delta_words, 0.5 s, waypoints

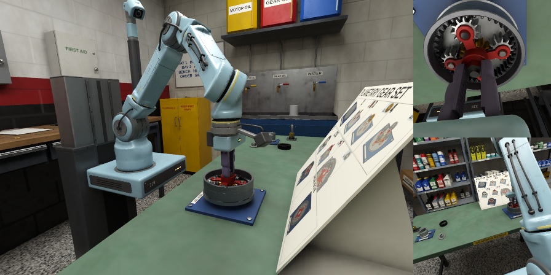R 42 173 461, 1 100 0, -49 0 -87, 18. Camera 256, -1 20 98, 100 3 0

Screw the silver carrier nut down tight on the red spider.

R left 2 up 1 cw 1 open 10
